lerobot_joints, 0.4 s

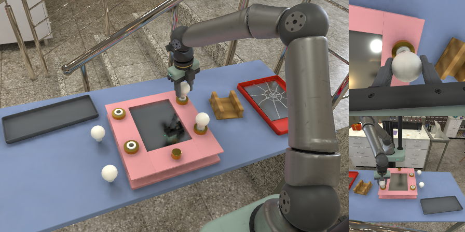R joints 24 43 42 92 -41 62 -161, 598 13 980, 0 -14 -99, 24 -96 13, 46. Torso joints 559. Base. Camera -72 414 1626, 62 -34 -71, -41 -91 8
{"j1.pos": 23.8, "j2.pos": 43.3, "j3.pos": 41.9, "j4.pos": 92.1, "j5.pos": -40.7, "j6.pos": 61.7, "j7.pos": -161.4, "grip.pos": 41, "t1.pos": 559.3, "forward.pos": 0.0, "left.pos": 0.0, "turn_left.pos": 0.0}

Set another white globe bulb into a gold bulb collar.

{"j1.pos": 23.7, "j2.pos": 43.3, "j3.pos": 41.9, "j4.pos": 92.2, "j5.pos": -40.8, "j6.pos": 61.6, "j7.pos": -161.2, "grip.pos": 54, "t1.pos": 559.2, "forward.pos": 0.0, "left.pos": 0.1, "turn_left.pos": 0.0}
